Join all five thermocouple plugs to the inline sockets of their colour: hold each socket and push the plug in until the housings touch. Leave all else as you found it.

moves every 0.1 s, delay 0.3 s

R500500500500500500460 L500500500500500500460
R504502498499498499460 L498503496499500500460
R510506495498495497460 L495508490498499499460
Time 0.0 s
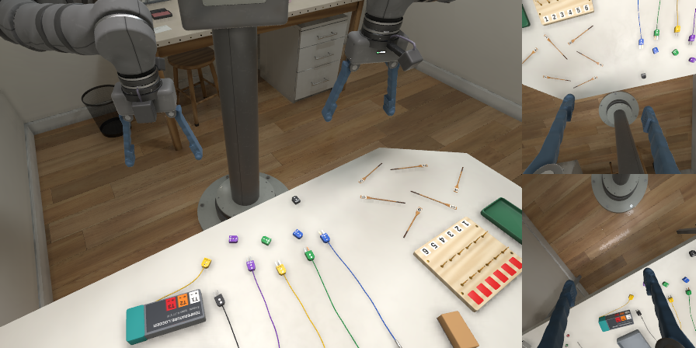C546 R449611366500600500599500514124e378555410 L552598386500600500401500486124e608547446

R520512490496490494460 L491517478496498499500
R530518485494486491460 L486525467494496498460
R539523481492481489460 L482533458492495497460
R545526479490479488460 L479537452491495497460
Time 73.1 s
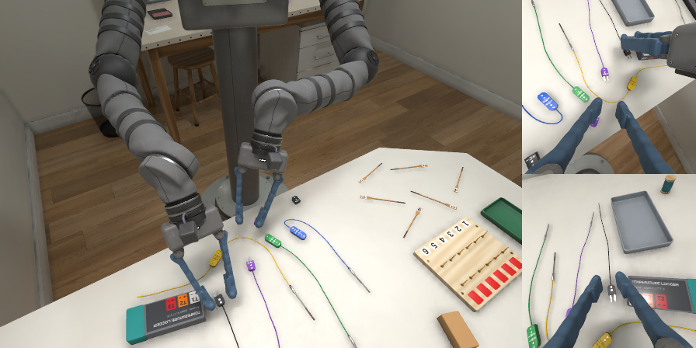C546 R480643305531577444413500451026e415587411 L494641348480586453402480504026e565596438

L539508536525476495500
L530509528519481495500
L520507519513487495500
L511505510
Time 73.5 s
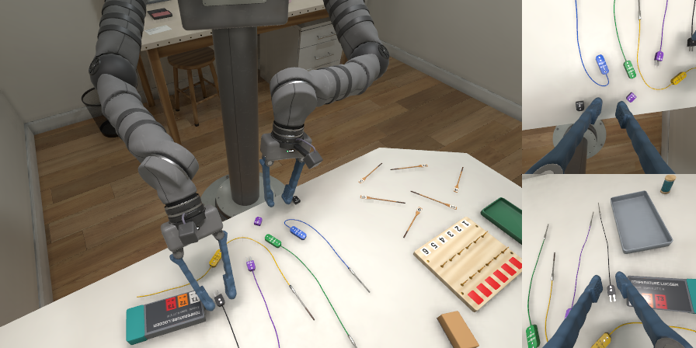C546 R480643304531577444413500451026e415587411 L511643364493598482407487466026e570592437

hold
hold
hold
R500506501500500500496 L500506500
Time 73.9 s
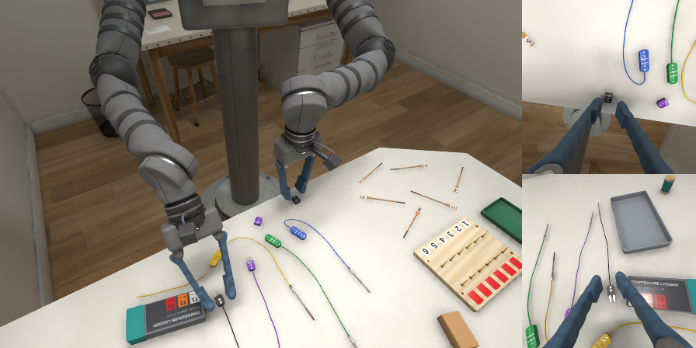C546 R480643304531577444413500451026e415587411 L519645372500600499415499448026e573590436

R500511501500499500500 L500511500
R500515501 L500514500
R500513500 L499513500
R499510501 L500510501
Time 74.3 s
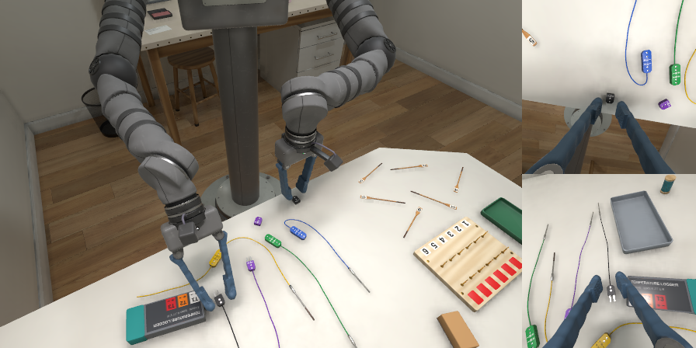C546 R480643304531577444413500451026e415587411 L520646372500600500415500448026e572589436

R500507501 L500508501
R500505501
R500503500
hold
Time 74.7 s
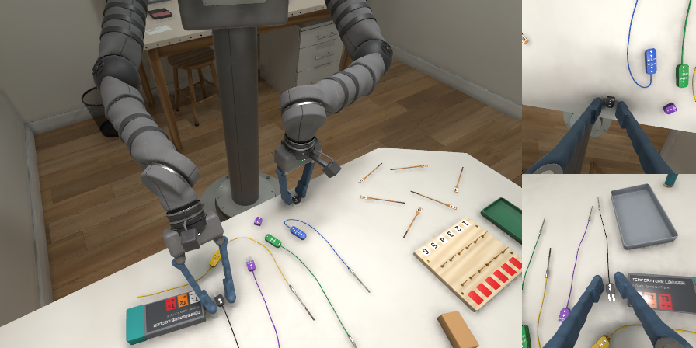C546 R480648305532577444413500451022e416589412 L520650372500600500415500448026e571592437

R500502500500500500478 L500504500500500500490
L500504500500500500490
L500504500500500500490
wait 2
R499501499 L500503500500500500483
